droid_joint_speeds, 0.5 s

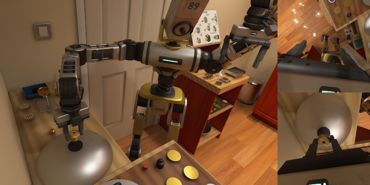R joints 94 47 -92 72 -88 92 -22, 537 -325 127, 0 0 -100, -73 68 0, 42. L joints -15 141 53 92 142 -107 42, 335 226 431, 0 0 -100, 0 -100 0, 110. Torso joints 417. Base. Camera 1012 -55 656, -84 -8 -53, -16 98 10

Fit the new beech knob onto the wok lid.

[-0.05, 0.00, -0.01, 0.00, -0.02, -0.05, 0.00, 0.71, 0.00, 0.00, 0.00, 0.00, 0.00, 0.00, 0.00, 0.00, 0.000, 0.000, 0.000, 0.000]
